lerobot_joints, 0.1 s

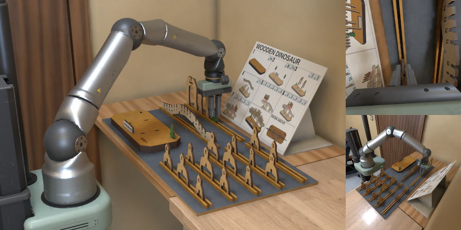R joints -36 47 -24 70 19 67 101, 631 239 53, 0 0 -100, -100 0 0, 12. Torso joints 513. Base. Camera -283 -1441 750, 38 86 -34, 91 -42 -3
{"j1.pos": -35.6, "j2.pos": 47.1, "j3.pos": -24.2, "j4.pos": 70.1, "j5.pos": 19.1, "j6.pos": 66.5, "j7.pos": 100.9, "grip.pos": 11, "t1.pos": 513.2, "forward.pos": 0.0, "left.pos": 0.0, "turn_left.pos": 0.0}

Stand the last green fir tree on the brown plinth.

{"j1.pos": -35.6, "j2.pos": 47.1, "j3.pos": -24.2, "j4.pos": 70.1, "j5.pos": 19.1, "j6.pos": 66.5, "j7.pos": 100.9, "grip.pos": 0, "t1.pos": 513.1, "forward.pos": 0.1, "left.pos": -0.1, "turn_left.pos": 0.0}
